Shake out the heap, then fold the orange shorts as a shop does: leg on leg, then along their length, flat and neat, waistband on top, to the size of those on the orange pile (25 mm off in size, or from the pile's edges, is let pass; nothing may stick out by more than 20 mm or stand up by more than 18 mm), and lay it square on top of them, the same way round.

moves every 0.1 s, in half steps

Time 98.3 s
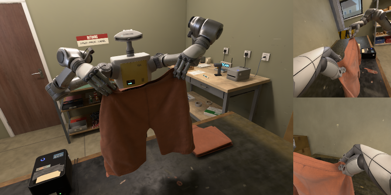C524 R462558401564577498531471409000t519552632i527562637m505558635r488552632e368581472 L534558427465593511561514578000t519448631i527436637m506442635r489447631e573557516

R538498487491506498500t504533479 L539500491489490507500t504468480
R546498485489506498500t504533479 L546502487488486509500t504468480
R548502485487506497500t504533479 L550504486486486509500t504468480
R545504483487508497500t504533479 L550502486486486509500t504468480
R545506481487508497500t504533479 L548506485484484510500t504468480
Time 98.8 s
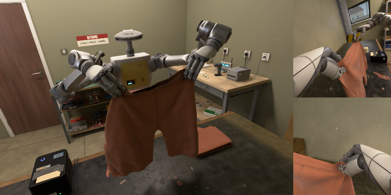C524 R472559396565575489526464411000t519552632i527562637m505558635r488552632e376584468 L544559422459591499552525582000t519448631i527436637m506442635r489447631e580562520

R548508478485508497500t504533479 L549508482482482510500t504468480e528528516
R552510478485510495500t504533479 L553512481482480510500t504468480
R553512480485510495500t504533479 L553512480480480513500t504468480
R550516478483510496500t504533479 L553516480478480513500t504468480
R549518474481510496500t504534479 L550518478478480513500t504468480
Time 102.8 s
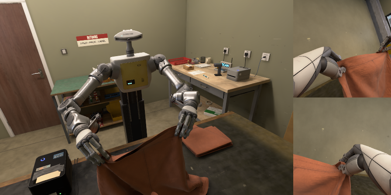C524 R455610362565561454506436423000t519552632i527562637m505558635r488552632e373615477 L527610389456567441498566576000t519447631i527436637m506442635r489447631e563622520

Rt504534479 Lt504469480
Rt504534479 Lt504469481
Rt504534479 Lt504469481
Rt504534479 L501498504t504469481
Rt504534479 Lt504469481
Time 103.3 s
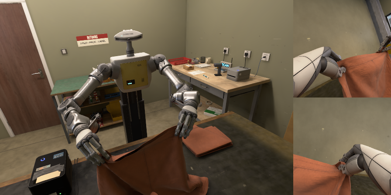C524 R455610362565561454506436423000t519552632i527562637m505558635r488552632e373615477 L527610389456567441498565576000t519447631i527436637m506442635r489447631e563622520

Rt504534479 Lt504469481
Rt504534479 Lt504469481
Rt504534479 Lt504469481
Rt504534479 Lt504469481
Rt504534479 Lt504469481
Rt504534479 L501496504t504469481
Rt504534479 Lt504469481
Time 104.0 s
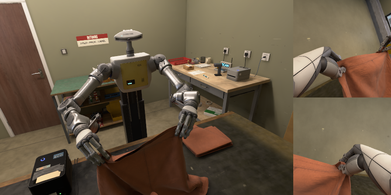C524 R455610362565561454506436423000t519552632i527562637m505558635r488552632e373615477 L527610389456567441498565576000t519447631i527436637m506442635r489447631e563622520

R498496511502498501500t504534479 L498496511t504469481
R493496522503498503500t504534479 L493498522502502500500t504469481
R485496534503498503500t504534479 L488498536506502499500t504469481
R483500543503498505500t504534479 L482498545506502499500t504469481
R480502548505496505500t504534479 L479502550506502499500t504469480
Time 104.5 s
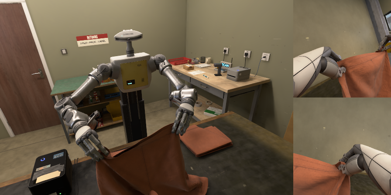C524 R452610369564564457509438422000t519552632i527562637m505558635r488552632e367613479 L524610396456570444500563578000t519447631i527436637m506442635r489447631e565625522

R479506552506496507500t504534479 L479506552508504498500t504469480
R477508559506494507500t504533479 L478508556510504498500t504469481
R476510563506494507500t504533479e449474528 L475512561509504496500t504469481
R475514568508494506500t504533479e448470531 L472516566510504498500t504469481
R475516569508494506500t504533479e452474532 L473516570510504498500t504469480
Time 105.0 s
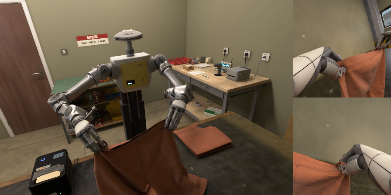C524 R446614384562570463515444419000t519552632i527562637m505558635r488552632e353608487 L518614411456575450503556582000t519447631i527436637m506442635r489447631e567632529

R474522572506494509500t504533479e453478536 L476522573510504498500t504469480
R476530573506496509500t504533479e456486539 L476530573510502498500t504469481
R476538573506496509500t504533479 L474540572508502498500t504469481
R476546573506496509500t504533479 L474546572508500498500t504469481
R475550569504496507500t504533479 L475550569508500498500t504469480e501538541
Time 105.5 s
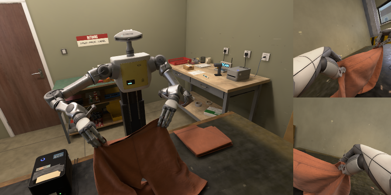C524 R440622400558575468521448417000t519552632i527562637m505558635r488552632e341606498 L512622427457579455505551586000t519447631i527436637m506442635r489447631e568643538

R477554567504496507500t504533479 L477554567508500498500t504469480
R480554562504496507500t504533479 L477554561508502498500t504469481
R483554557506496507500t504533479 L480552556508502498500t504469481
R483548551503496505500t504533479 L483548551506500499500t504469480
R484542547503496505500t504533479 L486544544506500499500t504469480
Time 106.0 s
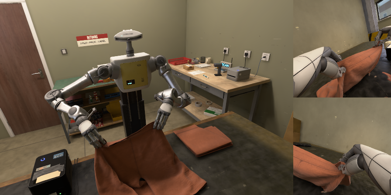C524 R434638416554579472527452416000t519552632i527562637m505558635r488552632e335610510 L506638443459582460505546589000t519448631i527436637m506442635r489447631e567653550

R490530535t504533479 L489532533t504469481
R496514517t504533479 L496512517t504469481
Rt504533479 Lt504469480
Rt504533479 L502498501t504469480
Rt504534479 Lt504469481
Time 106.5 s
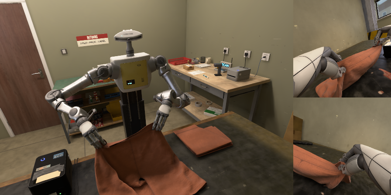C524 R433641419554580474528454416000t519552632i527562637m505558635r488552632e333612513 L505641446459583462506544589000t519448631i527436637m506442635r489447631e566656553

Rt504534479 Lt504469481
Rt504534479 Lt504469480
Rt504534479 Lt504469480
Rt504534479 Lt504469481
Rt504534479 Lt504469481
Rt504534479 Lt504469480
Rt504534479 Lt504469480
Rt504534479 Lt504469481
Rt504534479 Lt504469481
Rt504534479 Lt504469480
Rt504534479 Lt504469480
Rt504534479 L501498504t504469481
R496506511t504534479 L498506511t504469481
R492516520t504534479 L492516520t504469480
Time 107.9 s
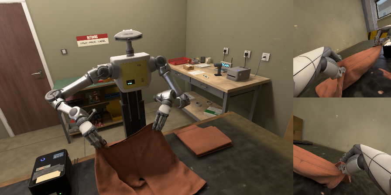C524 R432641420554580474528454416000t519552632i527562637m505558635r488552632e333612514 L504641446459583462506544589000t519447631i527436637m506442635r489447631e566656554

R488526529t504534479 L488526529t504469480
R485532534499500502500t504534479 L486532536500500498500t504469481
R484538539t504534479 L484540539t504469481
R485542542499500502500t504534479 L485544541500500498500t504469480
R484548545499500502500t504534479 L483548543500500498500t504469480
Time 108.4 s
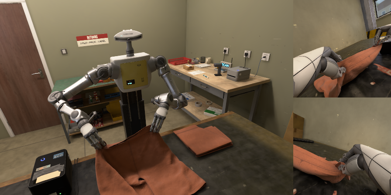C524 R429650428553581473529453416000t519552632i527562637m505558635r488552632e331619523 L501650454460583462506544589000t519447631i527436637m506442635r489447631e562663563

R482552545499500502500t504534479 L482552547500500498500t504469481
R480554548t504534479 L480554548500500498500t504469481
R481556550499500502500t504534479 L481558550500500498500t504469481
R483560549499500504500t504534479 L483560549499496496500t504469480
R485564549499500504500t504534479 L483562551497490495500t504469480
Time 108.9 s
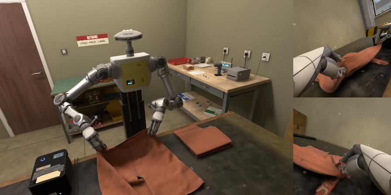C524 R424665439551581472529453417000t519552632i527562637m505558635r488552632e331629538 L496665466462584460506545589000t519447631i527436637m506442635r489447631e556671578

R484562547499500504500t504534479 L483562549497486495500t504469481
R486558544t504534479 L482560547495486495500t504469481
R487550540497500503500t504534479 L485552541495486495500t504469481e446520570
R490542537495500503500t504534479 L488544536495486497500t504469481e462512556
R493532532495500505500t504534479 L493534530496486499500t504469481e475506545
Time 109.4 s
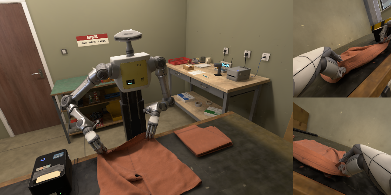C524 R420680450549582470531451418000t519552632i527562637m505558635r488552632e334639553 L492679476471583453497549587000t519447631i527436637m506442635r489447631e541677597

R498524527495502505500t504534479 L496526528496486501500t504469481e482504537
R499518521495502503500t504533479 L498520525496486501500t504469480e485502532
R500514518495500503500t504533479 L499514521498488500500t504469480e484502526
R501508514497500503500t504533479 L499508515498492499500t504469481e488502517
Rt504534479 Lt504469481e496502507
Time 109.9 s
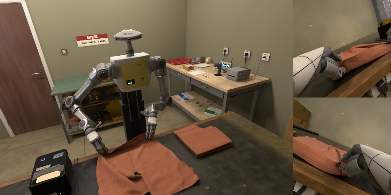C524 R419685455546582466532449420000t519552632i527562637m505558635r488552632e338644561 L491684481477582448488551585000t519447631i527436637m506442635r489447631e537678605

Rt504533479 L502500501500500500500t504469481
Rt504533479 Lt504469481
Rt504533479 Lt504469481
Rt504533479 Lt504469481
Rt504533479 L501498504t504469480
Rt504533479 Lt503472483i494528487m500511494
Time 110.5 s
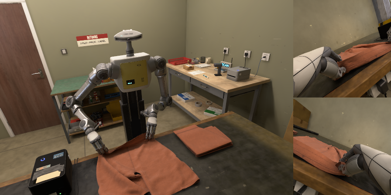C524 R419685455546582466531449420000t519552632i527562637m505558635r488552632e338644561 L491685481477582448488551585000t519447631i527436637m506442635r489447631e537678605

Rt504533479 Lt501487493i496519492m500506497r500496500
Rt504533479 Lt498505502i498508497m500499500r500493500
Rt504533479 Lt498512503i498503498m500497500r500492500
Rt504533479 Lt497514504i497504498m500496501
Rt504533479 Lt498513503
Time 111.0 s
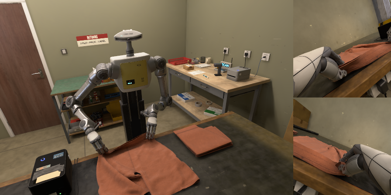C524 R420685455546582466531449420000t519552632i527562637m505558635r488552632e338644561 L491685481477582448488551585005t517460634i525439635m506439635r489438631e537678605

Rt504533479 Li500499500m500497500r500497500
Rt504533479 Lt500502500i500497500
Rt504533479 L501496504
Rt504533479 Lt500499499
Rt504533479 Lt500501499i500497500m500498500r500497500
Rt504534479 Lt500502500
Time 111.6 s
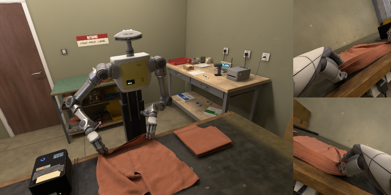C524 R420685455546582466531449420000t519552632i527562637m505558635r488552632e338644561 L491684481477582448488551585011t516463634i524436635m506436635r489435631e537678605

Rt504534479 Lt499503500i501497500m500497500r500497500
Rt504534479 L501496504t499503500i500497500m500497500r500497500
Rt504533479 L499496504t499503500i500496500m500496500r500497500
Rt504534479 L499496506t499503500i500496500m500496500r500496500
Rt504534479 L499496506502500500500t500503500
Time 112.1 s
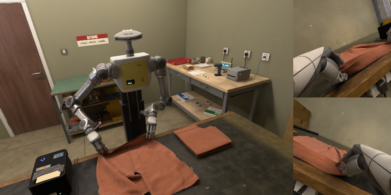C524 R420685455546582466531449420000t519552632i527562637m505558635r488552632e338644561 L491684482477582448488551585021t516468634i525430635m506430635r489430631e537678605

Rt504534479 L498496511506502499500t500503500i500498500m500497500r500497500
Rt504534479 L495496515510502498500t499503500i500497500m500497500r500497500
Rt504534479 L494496520510502498500
Rt504534479 L491494525509502496500t500503500i500497500m500498500r500498500
Rt504534479 L492494527509502496500
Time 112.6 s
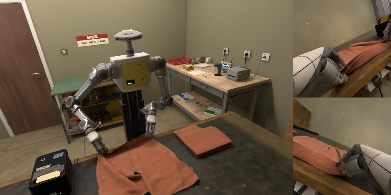C524 R420685455546582466531449420000t519552632i527562637m505558635r488552632e338644561 L490684485478586453490546588029t515472634i525427635m506427635r489426631e539678605

Rt504534479 L493494524510504498500t500503500i500498500m500498500r500498500
Rt504534479 L495496522512504497500m500498500
Rt504534479 L498494517511502495500t500502500i500498500m500497500r500497500
Rt504534479 L500492510511502495500r500498500
Rt504534479 L503486505511504495500t500502500i500498500m500498500r500498500
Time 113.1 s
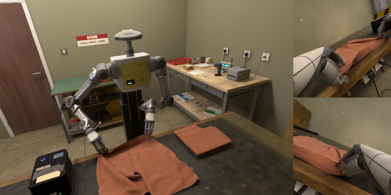C524 R420685455546582466531449420000t519552632i527562637m505558635r488552632e338644561 L489682490480591463494537593036t514475634i525423635m506423635r489422631e540678602

Rt504534479 L505480503511506495500
Rt504534479 L507470503513506495500t500502500i500498500m500498500r500498500
Rt504534479 L509462504513506495500
Rt504534479 L511456504513506495500t500502500i500498500m500498500r500498500e518492445
Rt504534479 L513450503513506495500e515490441
